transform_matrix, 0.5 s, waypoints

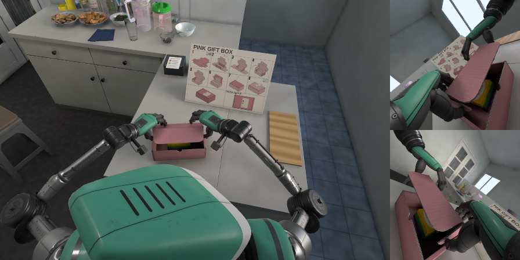R 604 -72 933, 34 32 -89, 63 62 46, 64, tips 15 8 124, 21 86 125, 4 87 125, -12 87 121, -27 90 109. L 595 95 931, 36 -29 -89, -68 57 -46, 53, tips 14 -13 124, 21 -82 125, 4 -80 125, -13 -75 122, -28 -77 109. Base. Camera -25 -18 1672, 64 -4 -76, -4 -100 2
right matrix: -0.697 0.633 0.337 0.604 0.718 0.619 0.319 -0.072 -0.007 0.464 -0.886 0.933; gripper: 0.064; thumb: 0.015 0.008 0.124; index: 0.021 0.086 0.125; middle: 0.004 0.087 0.125; ring: -0.012 0.087 0.121; little: -0.027 0.090 0.109
left matrix: -0.637 -0.681 0.360 0.595 -0.771 0.567 -0.291 0.095 -0.006 -0.463 -0.886 0.931; gripper: 0.053; thumb: 0.014 -0.013 0.124; index: 0.021 -0.082 0.125; middle: 0.004 -0.080 0.125; ring: -0.013 -0.075 0.122; little: -0.028 -0.077 0.109
base: 0.000 0.000 0.000

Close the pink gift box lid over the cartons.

right matrix: -0.697 0.684 0.216 0.600 0.717 0.666 0.204 -0.076 -0.005 0.297 -0.955 0.912; gripper: 0.063; little: -0.027 0.089 0.109
left matrix: -0.638 -0.735 0.232 0.592 -0.770 0.610 -0.185 0.098 -0.006 -0.296 -0.955 0.909; gripper: 0.051; thumb: 0.015 -0.014 0.124; index: 0.021 -0.079 0.125; little: -0.028 -0.076 0.109
